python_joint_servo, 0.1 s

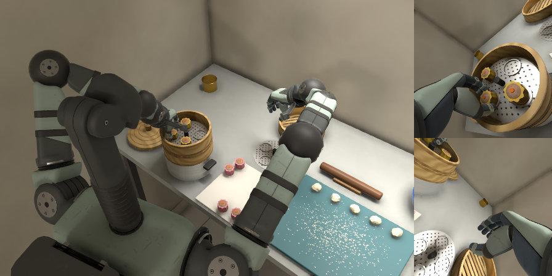R joints 120 10 11 55 -34 -39 -37, 662 -99 159, 6 12 -99, 50 86 13, 30, tips 12 18 104, 18 60 105, 3 61 105, -11 61 102. L joints 146 24 47 127 62 4 19, 465 170 150, 0 1 -100, -95 -30 0, 23, tips 13 -21 105, 20 -57 105, 5 -56 105, -8 -35 49. Torso joints 629. Base. Camera -239 -384 1022, 60 36 -72, 45 -89 -7
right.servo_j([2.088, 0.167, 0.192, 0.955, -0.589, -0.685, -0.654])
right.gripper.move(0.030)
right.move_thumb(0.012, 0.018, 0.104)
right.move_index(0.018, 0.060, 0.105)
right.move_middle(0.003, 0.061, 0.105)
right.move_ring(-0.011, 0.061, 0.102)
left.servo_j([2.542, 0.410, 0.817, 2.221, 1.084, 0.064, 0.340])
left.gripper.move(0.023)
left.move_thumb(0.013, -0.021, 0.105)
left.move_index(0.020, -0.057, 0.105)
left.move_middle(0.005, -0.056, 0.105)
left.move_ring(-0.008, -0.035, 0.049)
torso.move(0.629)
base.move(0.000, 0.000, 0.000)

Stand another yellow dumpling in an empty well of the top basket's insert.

right.servo_j([2.088, 0.167, 0.193, 0.954, -0.589, -0.686, -0.653])
left.servo_j([2.530, 0.406, 0.812, 2.222, 1.079, 0.080, 0.347])
left.gripper.move(0.008)
left.move_thumb(0.013, -0.027, 0.103)
left.move_index(0.020, -0.055, 0.104)
left.move_middle(0.005, -0.054, 0.104)
left.move_ring(-0.008, -0.034, 0.050)
